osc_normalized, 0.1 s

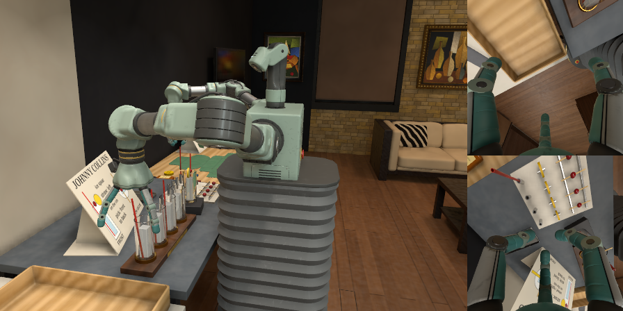R 523 -402 267, -2 0 -100, -59 81 1, 38, tips 0 -27 147, 23 14 146, -23 13 146. L 320 439 272, 0 0 -100, 0 -100 0, 142, tips 0 82 147, 71 -41 147, -71 -41 147. Base. Camera -93 1225 670, 20 -94 -26, -98 -21 1

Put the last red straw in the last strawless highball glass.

[0.035, -0.143, -0.022, 0.004, -0.004, -0.033, 0.47, 0.000, 0.000, 0.000, 0.000, 0.000, 0.000, 0.000, 0.000, 0.000, 0.000, -0.002, 0.001, 0.000, 0.000, 0.000, -1.00, 0.000, 0.000, 0.000, 0.000, 0.000, 0.000, 0.000, 0.000, 0.000, 0.000, 0.000, 0.000]
